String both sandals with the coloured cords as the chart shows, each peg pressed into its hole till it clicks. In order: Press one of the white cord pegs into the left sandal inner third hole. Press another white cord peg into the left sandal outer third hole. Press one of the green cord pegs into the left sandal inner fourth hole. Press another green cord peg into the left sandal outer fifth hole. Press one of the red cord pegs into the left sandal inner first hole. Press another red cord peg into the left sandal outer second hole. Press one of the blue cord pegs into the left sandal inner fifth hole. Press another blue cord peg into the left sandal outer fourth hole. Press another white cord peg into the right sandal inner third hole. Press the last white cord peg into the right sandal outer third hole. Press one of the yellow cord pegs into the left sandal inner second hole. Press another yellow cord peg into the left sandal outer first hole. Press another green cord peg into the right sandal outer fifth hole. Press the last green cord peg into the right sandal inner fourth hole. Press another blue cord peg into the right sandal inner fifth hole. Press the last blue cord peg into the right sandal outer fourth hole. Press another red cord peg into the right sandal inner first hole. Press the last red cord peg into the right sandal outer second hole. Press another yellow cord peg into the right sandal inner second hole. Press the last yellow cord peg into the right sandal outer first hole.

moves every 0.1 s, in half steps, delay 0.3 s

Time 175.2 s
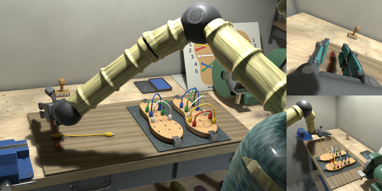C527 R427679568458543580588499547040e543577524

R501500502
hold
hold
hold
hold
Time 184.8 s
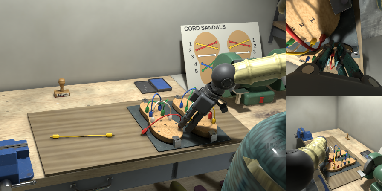C527 R551680559460591513469500405013e687591539

R500522500
hold
hold
hold
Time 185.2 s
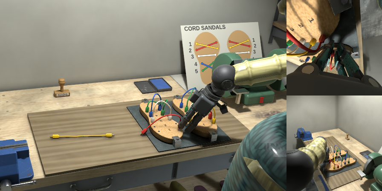C527 R551682559459590514469501405013e687592539

hold
R499508498499500496510
R499502498499500496506
hold
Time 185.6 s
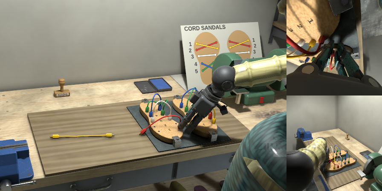C527 R551682559459590514469500405013e688592539

R500494500
R503486497
R503476497500498500500
R503452497500492500500
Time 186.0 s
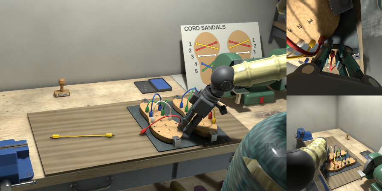C527 R551682559460591513469500405019e687592539

R496430495499486498503e512494490
R469430495499476498500
R438448496499468498505
R408474498499466498500
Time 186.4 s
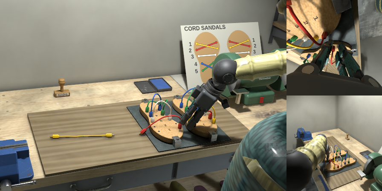C527 R551674559460591512473500404019e689591538

R392498498499466498503
R390514498500466500500e382478544
R397520500500468500500e389496540
R422520501500476500500
